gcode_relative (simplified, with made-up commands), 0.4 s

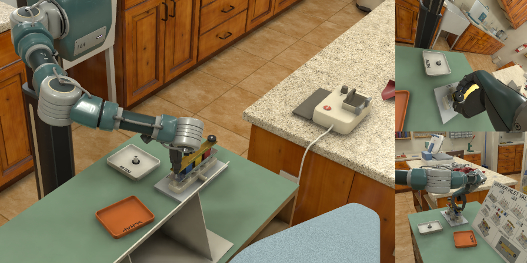R 538 -99 961, -4 3 -100, -65 76 5, 27, tips 16 25 124, 24 67 125, 5 67 125, -10 43 56, -22 42 51. Base. Camera 1312 -1154 2045, -45 67 -59, 81 59 5

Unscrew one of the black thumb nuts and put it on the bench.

G91 G1 X-1.0 Y0.9 Z1.0 A-0.4 B-0.3 C-45.7 S28.0
M100 (thumb) -1.2 0.2 -0.1
M100 (index) -1.0 1.0 0.0
M100 (middle) 1.0 0.4 0.0
M100 (ring) 0.1 -1.7 5.8
M100 (little) 0.6 -1.6 4.2
